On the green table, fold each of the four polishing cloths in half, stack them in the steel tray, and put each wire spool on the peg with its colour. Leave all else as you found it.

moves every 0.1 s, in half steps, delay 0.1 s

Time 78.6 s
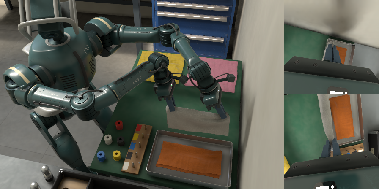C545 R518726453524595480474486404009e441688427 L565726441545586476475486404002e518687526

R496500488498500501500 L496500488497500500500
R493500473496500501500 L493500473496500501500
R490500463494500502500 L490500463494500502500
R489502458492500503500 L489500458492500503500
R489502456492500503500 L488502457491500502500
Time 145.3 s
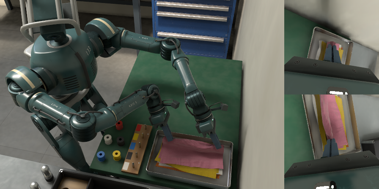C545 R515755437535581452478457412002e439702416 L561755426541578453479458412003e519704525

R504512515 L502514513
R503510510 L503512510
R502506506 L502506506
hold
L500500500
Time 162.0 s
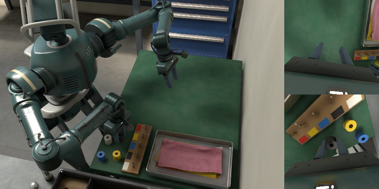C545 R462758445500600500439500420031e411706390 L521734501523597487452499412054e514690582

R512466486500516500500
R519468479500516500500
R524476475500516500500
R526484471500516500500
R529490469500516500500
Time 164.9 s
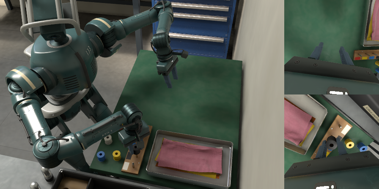C545 R479754425500600500415500448031e413704391 L521734501523597487452499412054e514690582

R500510500e504496502
R500510500
R500512500
R500514500
R500514500
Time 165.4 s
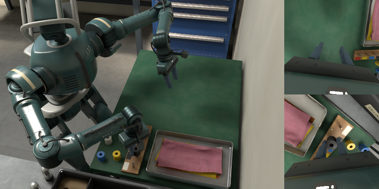C545 R479757425500600500415500448031e413704391 L521734501523597487452499412054e514690582

R500512500
R500508500
hold
hold
hold
R500506500
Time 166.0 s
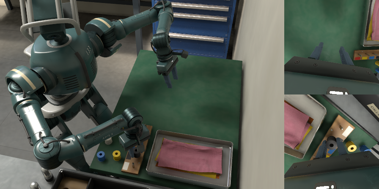C545 R479759425500600500415500448031e413705391 L521734501523597487452499412054e514690582

R500512500
R500516500
R500516500
R500512500
R500510500
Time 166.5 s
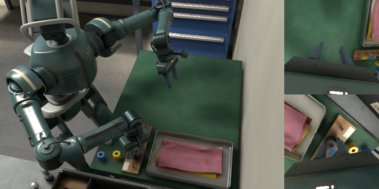C545 R479763425500600500415500448031e412707391 L521734501523597487452499412054e514690582

hold
R500504500
hold
hold
hold
R500500500501500502515
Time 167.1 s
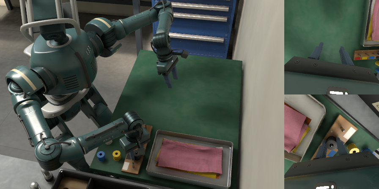C545 R479764425500600500415500448031e412708392 L521734501523597487452499412054e514690582

hold
R500500500500500500500
hold
hold
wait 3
R500492500
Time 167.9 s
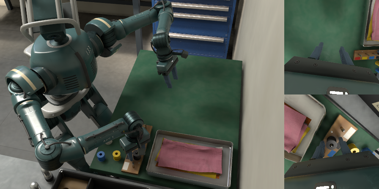C545 R479764425500600500415500448046e413708392 L521734501523597487452499412054e514690582

R500482500
R500476500
R498474501
R498472501
R497468500
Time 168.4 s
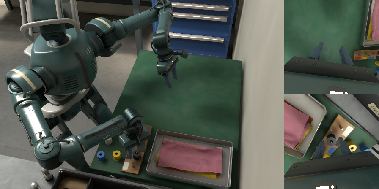C545 R479759425500600500415500448046e413706391 L521734501523597487452499412054e514690582

R494468499500494500500
R490468500500488500500
R481468501500484500500
R477472502500482500503
R470480503500480500500
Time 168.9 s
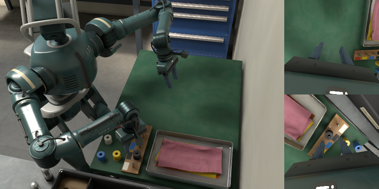C545 R476751425500600500419500442046e411702390 L521734501523597487452499412054e514690582

R462488503500480500500
R461498504500482500500e472490486
R461506504500482503500e473494487
R462514503500480503500
R467522502500480500500
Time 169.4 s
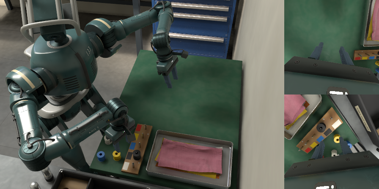C545 R466749426500600500432500426049e404700387 L521734501523597487453499412054e514690582

R472528503500480500500
R478532504501482502500
R487534502501488502500
R490534500500494500500
R493532500
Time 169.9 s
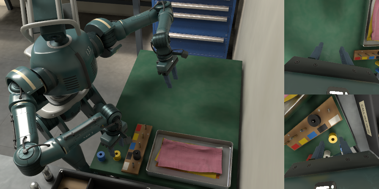C545 R460757427500600500444500417049e399704385 L521734501523597487452499412054e514690582

R496532501
R500530500
R500528500
R500524500
R500518500
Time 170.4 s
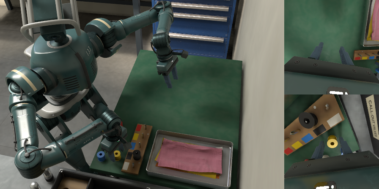C545 R459765427500600500445500417049e398708385 L521734501523597487452499412054e514690582

R500510500
hold
hold
R500500500500500500496
hold
hold
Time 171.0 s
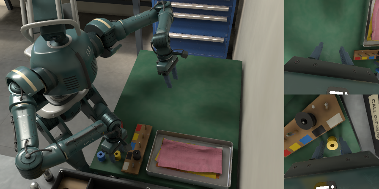C545 R459767427500600500445499417047e398710385 L521734501523597487452499412054e514690582

R500500500500500500496
hold
R500500500500500500496
hold
R500500500500500500496
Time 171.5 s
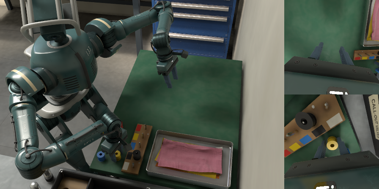C545 R459767427500600500445499417037e398710385 L521734501523597487452499412054e514690582

hold
R500500500500500500496
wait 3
R500500500500500500496
hold
hold
R500490500
R500480500
R500472500
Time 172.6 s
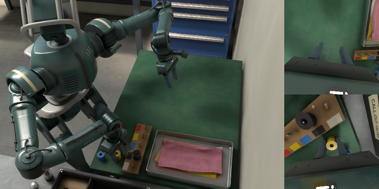C545 R459766427500600500445499417031e398709385 L521734501523597487452499412054e514690582

R500470500500504500500
R501466502500508500500
R505462504500510500500
R508462507500512500500
R513464510500514500500
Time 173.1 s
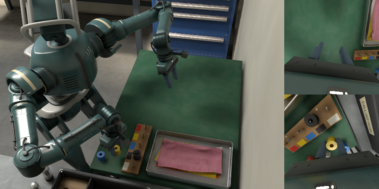C545 R459758428500600500441500420031e398706385 L521734501523597487452499412054e514690582

R519466516500514500500e527480510
R527472520500514500500e535480514
R531478525500514500500e540486517
R533486528500514500500e541490519
R536490528500514500500
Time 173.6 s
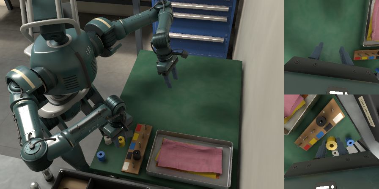C545 R465749432500600500430500428031e406701388 L521734501523597487452499412054e514690582

R534494529500514500500
R536498528500514497500
R537500530500514497500
R534504529500514500500
R532506526500514500500
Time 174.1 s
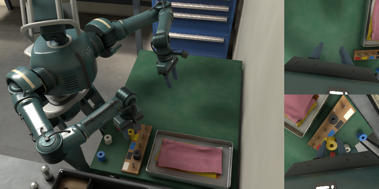C545 R475748440500600500421500438031e417700394 L521734501523597487452499412054e514690582

R531508525500512500500
R528510524500510500500
R525512521500508500500
R522514516
R514518512
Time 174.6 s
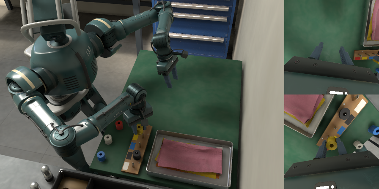C545 R483750446499600500415499447031e426701400 L521734501523597487452499412054e514690582

R509518508
R505510504
hold
R500500500
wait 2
R500504500500502500500
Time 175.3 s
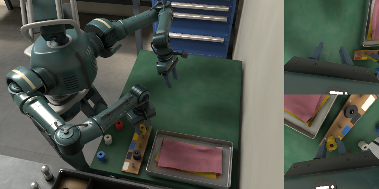C545 R486753449500600500415500447031e428703402 L521734501523597487452499412054e514690582

R498506501
R497508500
R499510498
R500512500
R500514500
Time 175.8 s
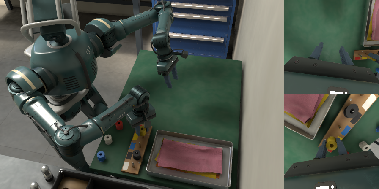C545 R486756449500600500414500448031e427704402 L521734501523597487452499412054e514690582

R500516500
R500516500
R500516500
R500518500
R500518500
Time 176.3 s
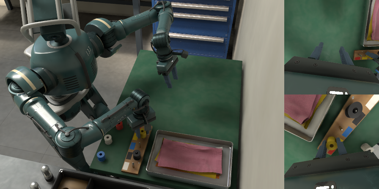C545 R486760449500600500414500448031e427706402 L521734501523597487452499412054e514690582

R500516500e500500500
R500512500
R500508500
R500506500
R500504500
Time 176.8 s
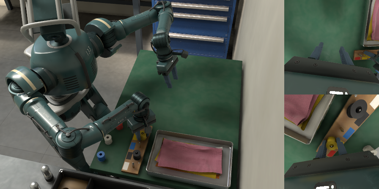C545 R485764449500600500414500448031e427707402 L521734501523597487452499412054e514690582

R500504500
R500502500
hold
hold
R500500500500500500515
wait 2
